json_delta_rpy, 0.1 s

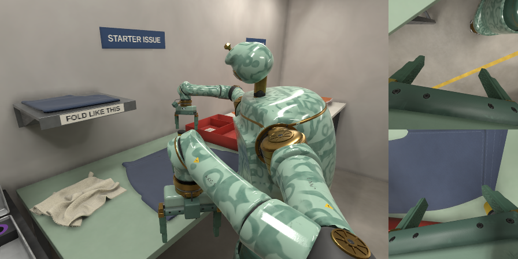R 382 -465 150, -2 16 -99, 89 -44 -9, 110. L 330 326 152, 0 -1 -100, -99 -16 1, 110. Base. Camera 309 753 554, 2 -95 -32, -100 -2 -1

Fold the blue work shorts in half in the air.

{"right": {"position": {"x": 21.0, "y": 12.7, "z": -2.8}, "rotation": {"roll": -1.2, "pitch": 0.6, "yaw": -1.8}}}
